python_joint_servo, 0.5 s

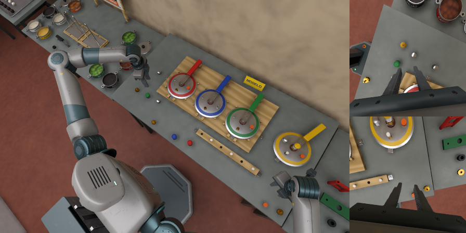R joints 93 74 -85 111 -87 97 -127, 509 -471 951, 1 0 -100, -28 -96 0, 42. L joints 122 66 -122 113 -80 83 -11, 521 414 952, 1 0 -100, 80 59 0, 42. Torso joints 641. Base. Camera 254 -238 1961, 19 34 -92, 68 -72 -12
right.servo_j([1.619, 1.299, -1.476, 1.931, -1.513, 1.689, -2.221])
right.gripper.move(0.042)
left.servo_j([2.122, 1.153, -2.122, 1.974, -1.391, 1.442, -0.184])
left.gripper.move(0.042)
torso.move(0.641)
base.move(0.000, 0.000, 0.000)

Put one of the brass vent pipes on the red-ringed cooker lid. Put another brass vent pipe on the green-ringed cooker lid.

right.servo_j([1.593, 1.514, -1.475, 1.939, -1.525, 1.680, -2.405])
left.servo_j([2.185, 1.347, -2.165, 2.027, -1.461, 1.518, 0.415])
torso.move(0.640)
